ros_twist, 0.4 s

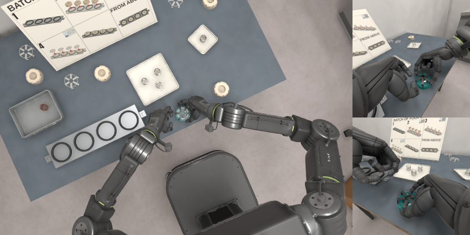R 466 -5 30, -7 66 -75, 99 10 0, 33, tips 12 7 105, 13 69 105, 6 38 53, -9 36 47, -18 35 43. L 456 45 79, -20 -46 -87, -92 40 0, 7, tips 15 -25 90, 15 -53 92, 5 -36 63, -8 -34 56, -18 -33 50. Base. Camera 411 63 1149, 4 -3 -100, -39 -92 1

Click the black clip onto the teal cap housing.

right_twist: {linear: {x: 0.000, y: 0.000, z: 0.000}, angular: {x: 0.00, y: 0.00, z: 0.00}}
right_gripper: {position: 0.018}
right_thumb: {thumb_x: 0.000, thumb_y: 0.000, thumb_z: 0.000}
right_index: {index_x: 0.000, index_y: 0.000, index_z: 0.000}
right_middle: {middle_x: 0.000, middle_y: 0.000, middle_z: 0.000}
right_ring: {ring_x: 0.000, ring_y: 0.000, ring_z: 0.000}
right_little: {little_x: 0.000, little_y: 0.000, little_z: 0.000}
left_twist: {linear: {x: 0.000, y: 0.000, z: 0.000}, angular: {x: 0.00, y: 0.00, z: 0.00}}
left_gripper: {position: 0.007}
left_thumb: {thumb_x: 0.000, thumb_y: 0.000, thumb_z: 0.000}
left_index: {index_x: 0.000, index_y: 0.000, index_z: 0.000}
left_middle: {middle_x: 0.000, middle_y: 0.000, middle_z: 0.000}
left_ring: {ring_x: 0.000, ring_y: 0.000, ring_z: 0.000}
left_little: {little_x: 0.000, little_y: 0.000, little_z: 0.000}
cmd_vel: {linear: {x: 0.000, y: 0.000}, angular: {z: 0.000}}
